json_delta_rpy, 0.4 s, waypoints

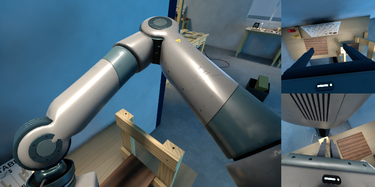R 182 88 501, -50 0 -86, 0 100 0, 15. L 470 400 724, 0 0 -100, 51 -86 0, 128. Base. Head -18 37. Camera 138 -23 923, 75 -25 -61, -31 -95 0

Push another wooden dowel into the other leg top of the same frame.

{"right": {"position": {"x": -0.2, "y": -0.2, "z": 0.4}, "rotation": {"roll": 0.0, "pitch": -0.1, "yaw": 0.0}, "grip": 0.00}, "left": {"position": {"x": 0.1, "y": -0.1, "z": -0.1}}, "base": {"forward": 0.0, "left": 0.1, "turn_left": 0.0}, "head": {"pan": 0.1, "tilt": 0.1}}
